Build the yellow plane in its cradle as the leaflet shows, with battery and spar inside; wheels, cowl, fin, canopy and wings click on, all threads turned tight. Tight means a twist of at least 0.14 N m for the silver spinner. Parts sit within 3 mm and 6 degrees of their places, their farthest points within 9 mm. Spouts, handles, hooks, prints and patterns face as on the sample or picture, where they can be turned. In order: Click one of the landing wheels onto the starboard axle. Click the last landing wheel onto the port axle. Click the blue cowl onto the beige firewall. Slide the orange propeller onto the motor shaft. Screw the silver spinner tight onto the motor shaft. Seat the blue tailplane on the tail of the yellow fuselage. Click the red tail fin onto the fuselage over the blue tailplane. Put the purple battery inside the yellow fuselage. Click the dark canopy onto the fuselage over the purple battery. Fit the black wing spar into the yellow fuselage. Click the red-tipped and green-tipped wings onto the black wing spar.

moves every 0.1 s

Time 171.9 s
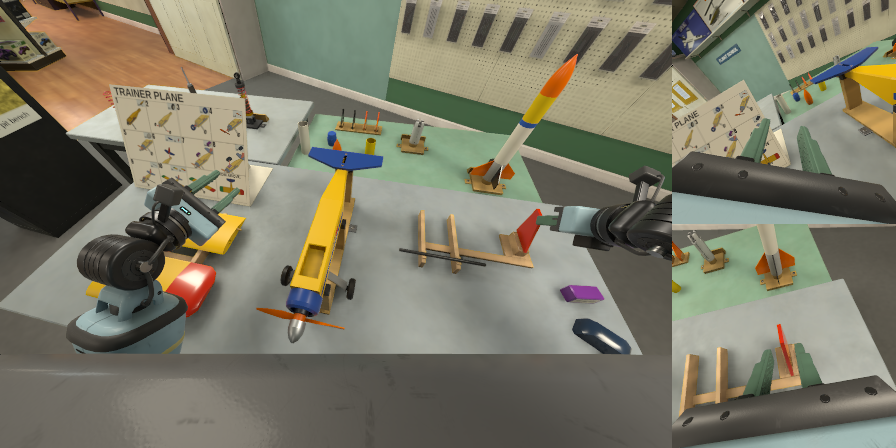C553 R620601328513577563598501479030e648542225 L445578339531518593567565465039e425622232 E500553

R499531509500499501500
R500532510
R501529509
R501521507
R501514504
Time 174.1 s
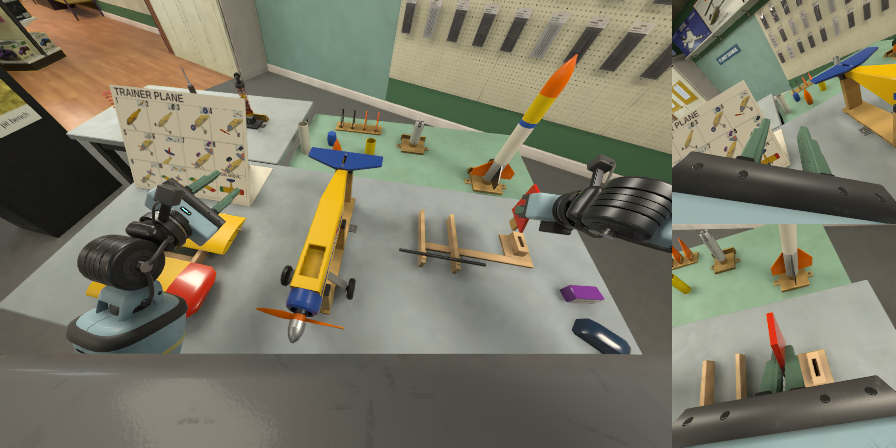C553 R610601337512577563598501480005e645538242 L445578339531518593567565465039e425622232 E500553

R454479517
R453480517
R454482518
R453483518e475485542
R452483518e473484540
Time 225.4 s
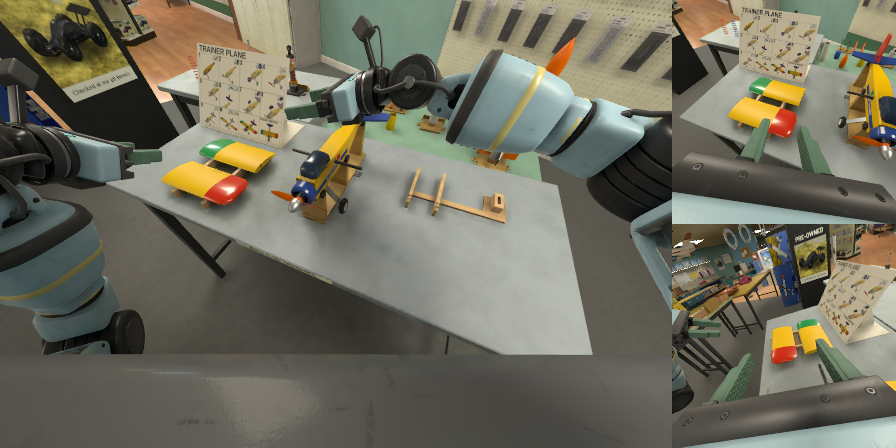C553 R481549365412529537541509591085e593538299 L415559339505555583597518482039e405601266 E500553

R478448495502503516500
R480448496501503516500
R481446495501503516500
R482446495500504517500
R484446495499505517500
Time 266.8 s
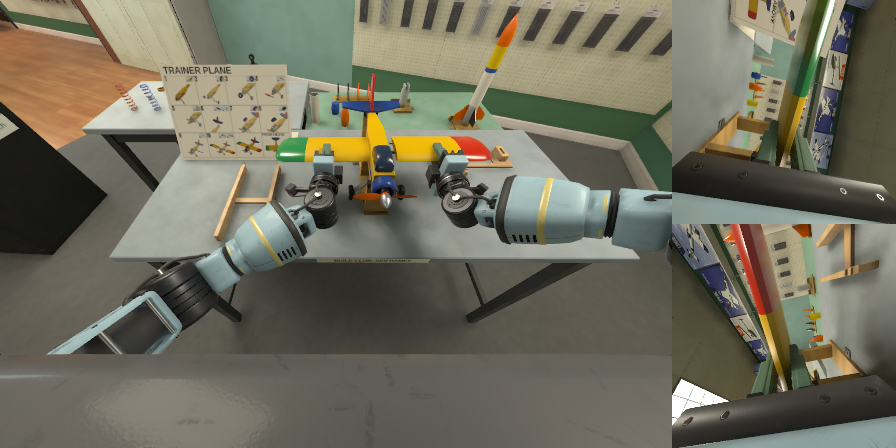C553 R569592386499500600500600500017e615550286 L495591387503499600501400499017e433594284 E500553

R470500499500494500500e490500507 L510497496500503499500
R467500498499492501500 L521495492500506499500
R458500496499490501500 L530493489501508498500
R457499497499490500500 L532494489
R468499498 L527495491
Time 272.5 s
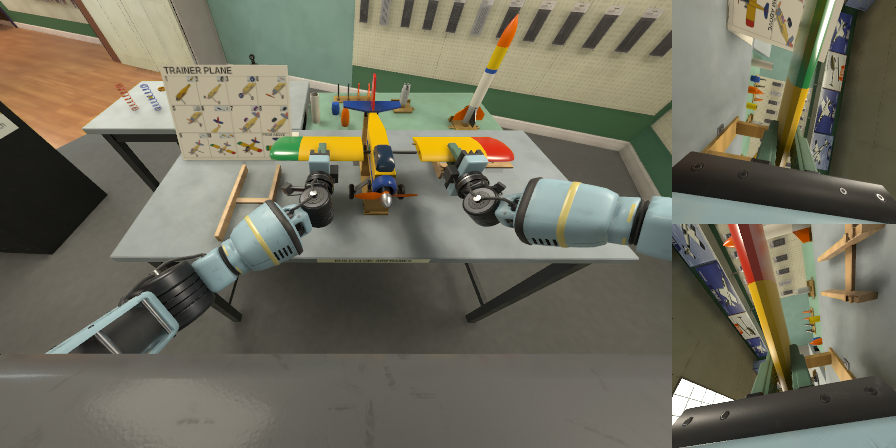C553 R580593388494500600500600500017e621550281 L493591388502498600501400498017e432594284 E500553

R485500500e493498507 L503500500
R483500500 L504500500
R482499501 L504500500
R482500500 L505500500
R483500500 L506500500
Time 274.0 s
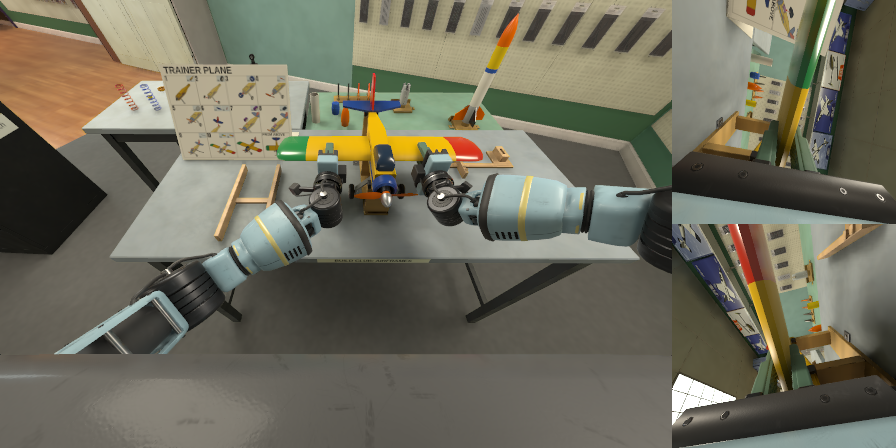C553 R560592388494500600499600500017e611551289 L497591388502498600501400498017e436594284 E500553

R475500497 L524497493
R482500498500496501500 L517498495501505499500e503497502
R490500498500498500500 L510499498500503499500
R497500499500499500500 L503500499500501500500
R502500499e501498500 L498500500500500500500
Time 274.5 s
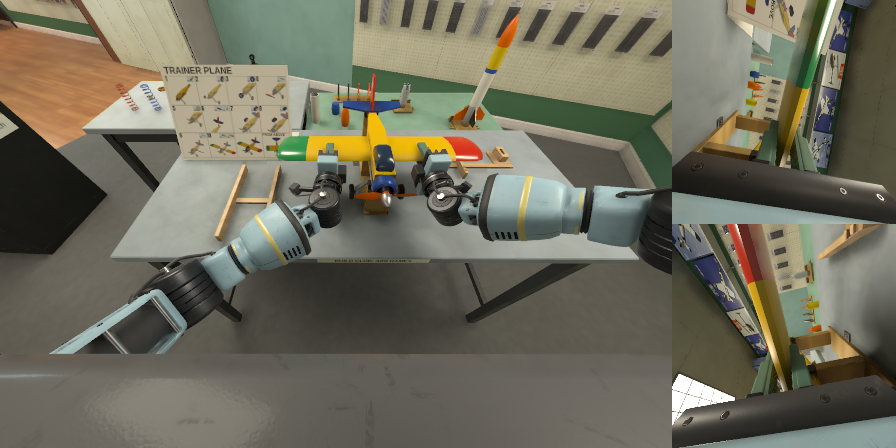C553 R560593388494500600500600500017e611552288 L498591388503498600501400498017e436594285 E500553

R504500499500500500500 L497500500
L497500501
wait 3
R505500500 L495500501
R507500500 L494500501
hold
L493501501
hold
hold
R505500498 L496501499
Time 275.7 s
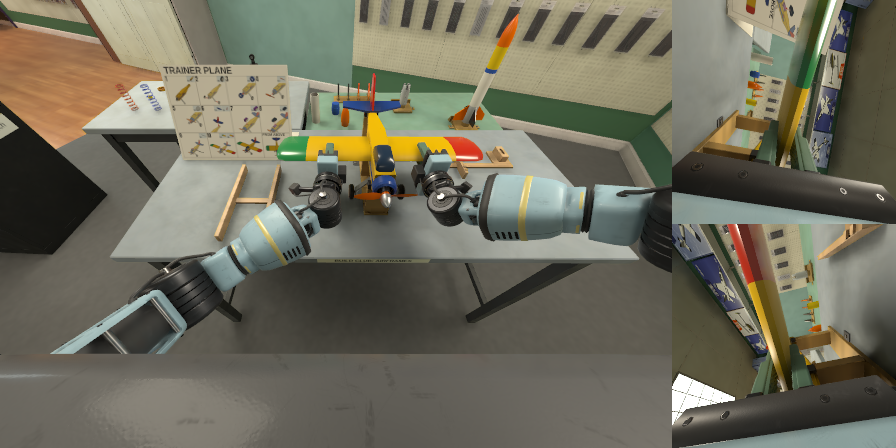C553 R560592388494500600500600500017e611551289 L498591388503498600501400498017e436594285 E500553

R503501497 L498501497
R502501497 L498501497
R502501498500500500530 L498501498500500500530
hold
hold
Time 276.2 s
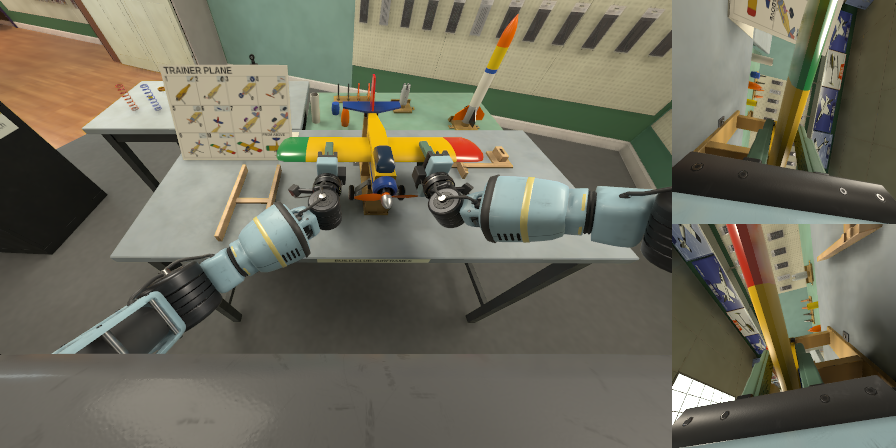C553 R560593387494500600500600500039e612551288 L497591387503498600501400498037e435594284 E500553

hold
hold
hold
R501500499 L500500499
R505500494 L497500494
R511500488 L493500487
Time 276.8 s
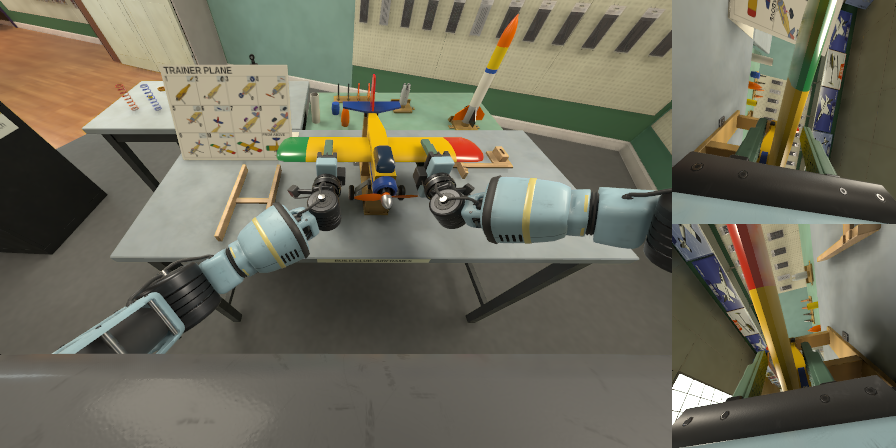C553 R561593386494500600500600500047e613551287 L497591386503498600501400498047e434595283 E500553

R518499479 L488500477
R523499472e525495480 L485500471
R524499470e525494478 L485500470
R521498473e523494478 L487498472
R516491475 L489491474500499500500
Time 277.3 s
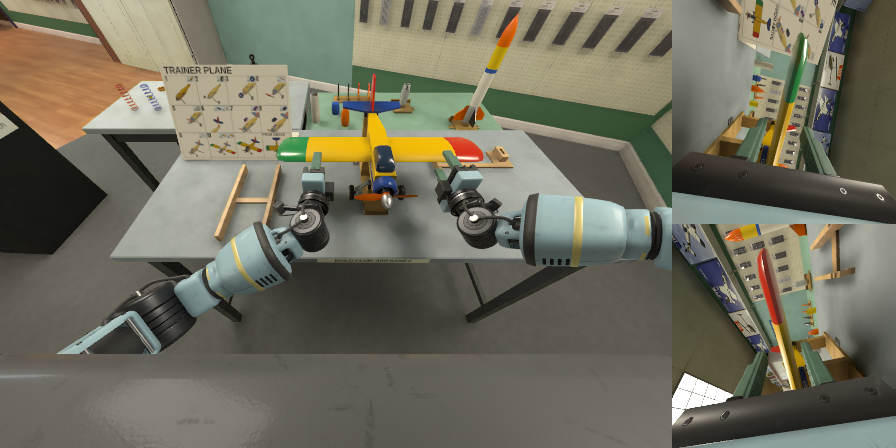C553 R572592372494500600499600500047e626548277 L489591371503498600501400498047e422600276 E500553

R512484474500501500500 L489484475e484501493
R517478469501503500500 L483478471500499500500e478498492
R524479464501504499500 L476479467499499500500e473499488
R529482465501504499500 L472483468499499500500e471500486
R529487470500503500500 L473487473499499499500e473499486
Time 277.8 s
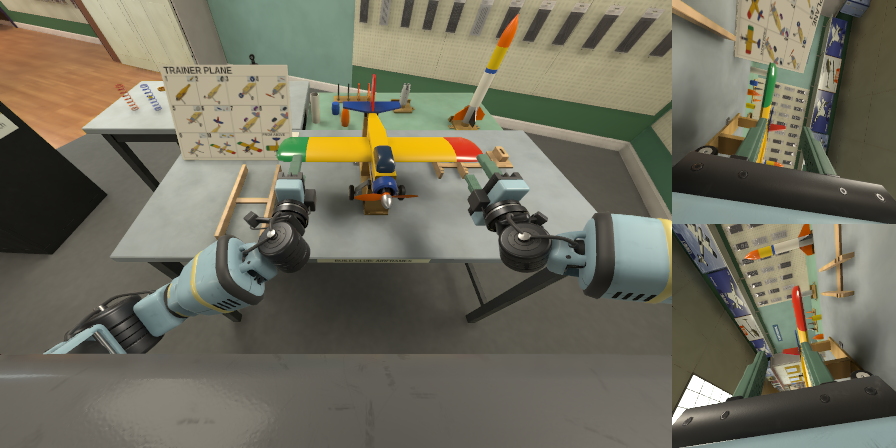C553 R584582354499500600500600500047e638544259 L479581354502499600501400499047e409601270 E500553

R522492479e516503465 L479493482e479498489
R515495487 L485495489
R508499494 L492499495
hold
hold
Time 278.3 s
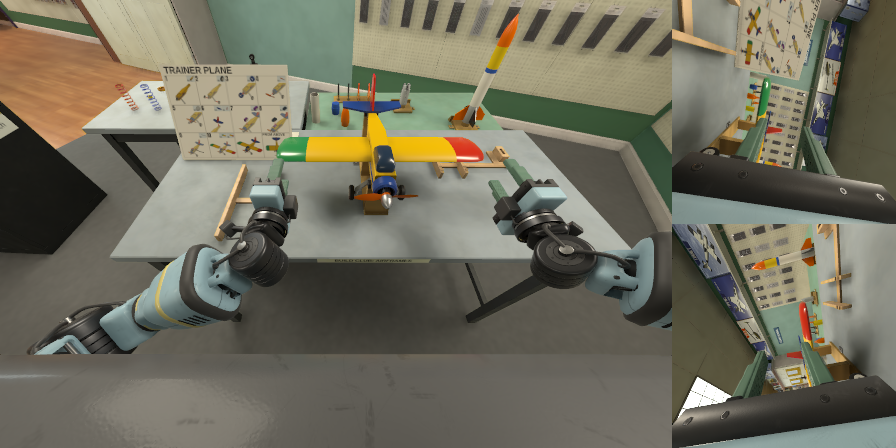C553 R591580347500500600500600500047e643544247 L472579348501500600500400500047e402600266 E500553

hold
hold
hold
hold
hold
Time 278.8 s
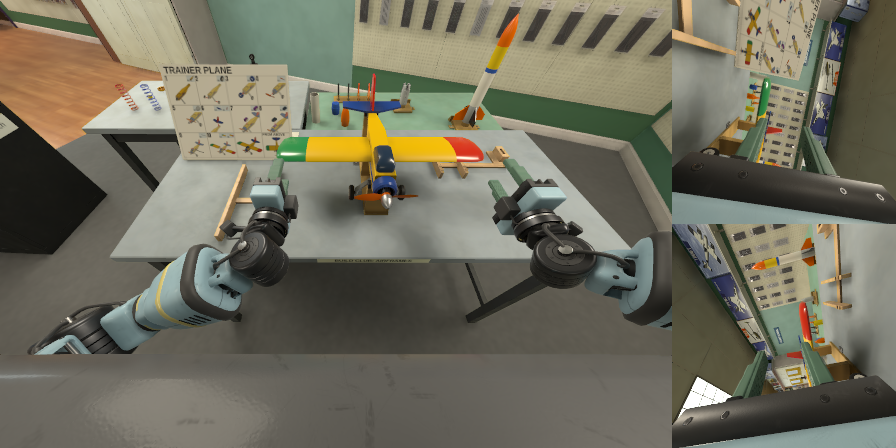C553 R591580347500500600500600500047e643544248 L472579348501500600500400500047e402600266 E500553

hold
hold
hold
hold
hold
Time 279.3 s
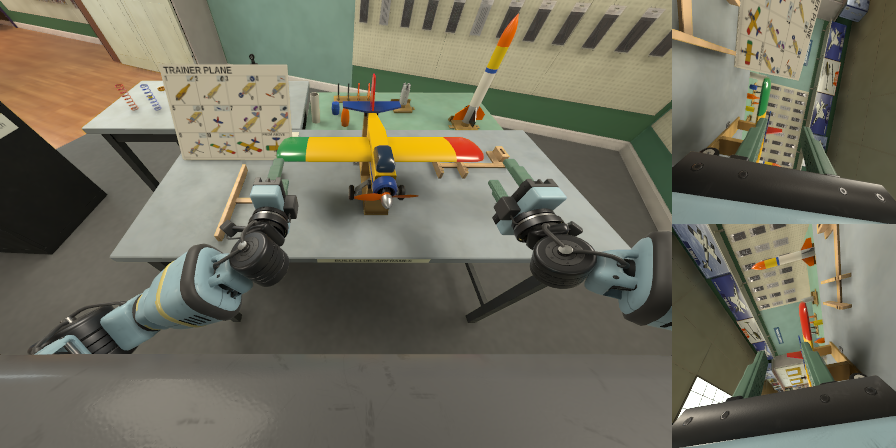C553 R591580347500500600500600500047e643544248 L472579349501500600500400500047e402600266 E500553

done
